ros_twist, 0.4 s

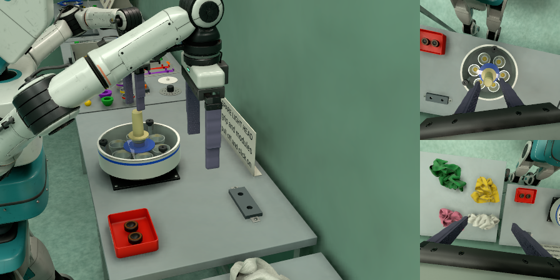R 462 -423 403, 0 0 -100, 0 100 0, 128. L 410 191 232, 0 -1 -100, -38 92 -1, 56. Camera 246 -1251 866, 24 85 -47, 96 -27 0

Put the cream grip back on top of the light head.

right_twist: {linear: {x: 0.000, y: 0.000, z: 0.000}, angular: {x: 0.00, y: 0.00, z: 0.00}}
right_gripper: {position: 0.128}
left_twist: {linear: {x: -0.082, y: 0.138, z: 0.100}, angular: {x: 0.01, y: -0.01, z: 0.00}}
left_gripper: {position: 0.119}
